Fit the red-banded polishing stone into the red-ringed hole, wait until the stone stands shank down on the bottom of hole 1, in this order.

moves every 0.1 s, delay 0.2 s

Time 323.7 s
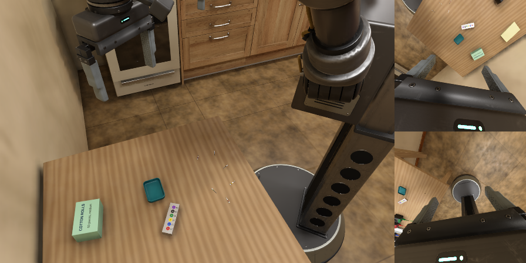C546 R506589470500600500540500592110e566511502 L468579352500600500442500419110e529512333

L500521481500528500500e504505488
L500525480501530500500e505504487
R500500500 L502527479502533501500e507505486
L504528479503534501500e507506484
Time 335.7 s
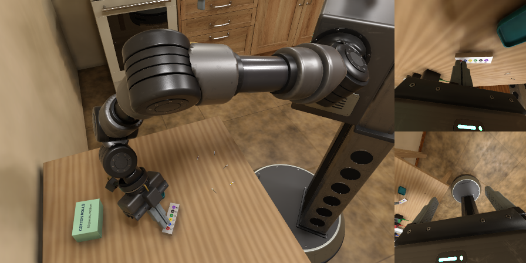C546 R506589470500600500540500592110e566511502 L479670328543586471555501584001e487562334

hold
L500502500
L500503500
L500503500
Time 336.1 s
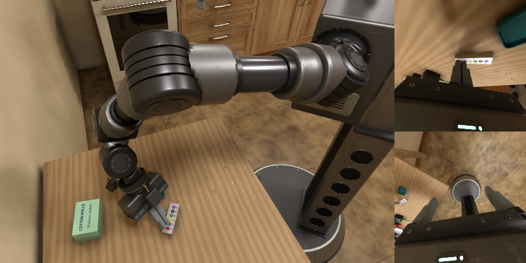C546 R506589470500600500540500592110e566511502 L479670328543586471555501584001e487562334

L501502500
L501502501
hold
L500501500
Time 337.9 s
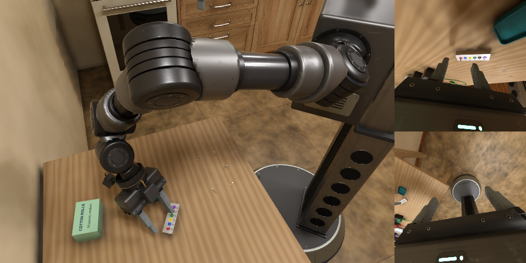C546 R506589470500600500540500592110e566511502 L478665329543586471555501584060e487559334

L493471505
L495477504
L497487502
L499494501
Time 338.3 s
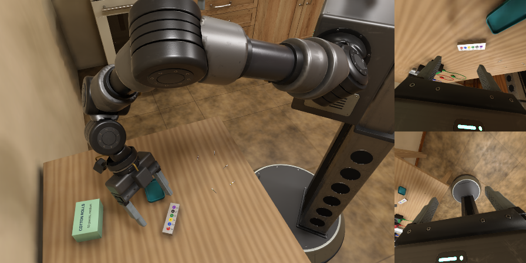C546 R506589470500600500540500592110e566511502 L475653331542586471555501584085e490551337

hold
hold
hold
hold
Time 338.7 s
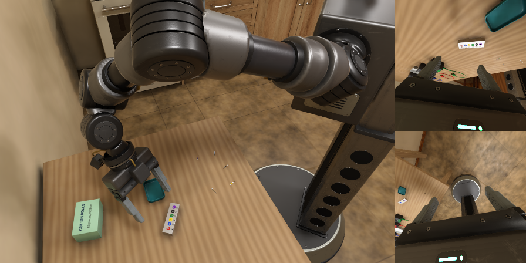C546 R506589470500600500540500592110e566511502 L474651331543586471555501584085e490549338

hold
hold
hold
hold
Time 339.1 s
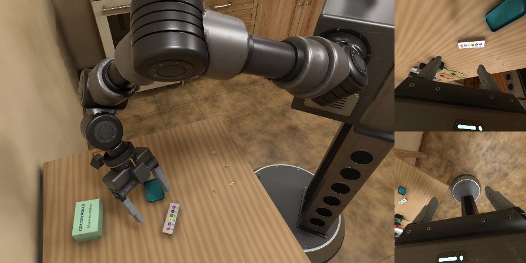C546 R506589470500600500540500592110e566511502 L474651331543586471555501584085e490549338

hold
hold
L500500500
hold
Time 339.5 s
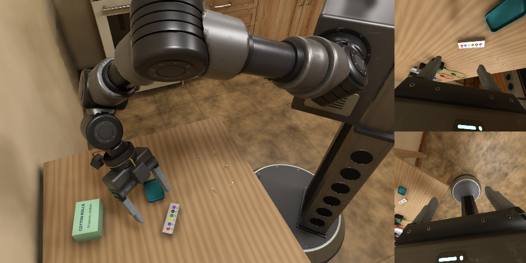C546 R506589470500600500540500592110e566511502 L474651331543586471555501584085e490549338

hold
hold
hold
hold
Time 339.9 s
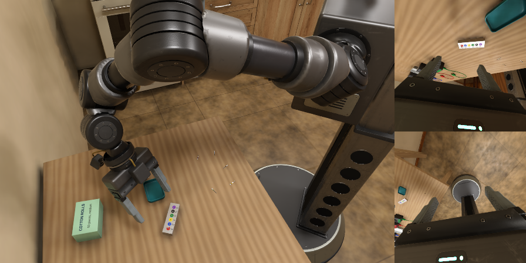C546 R506589470500600500540500592110e566511502 L474651331543586471555501584085e490549338

done
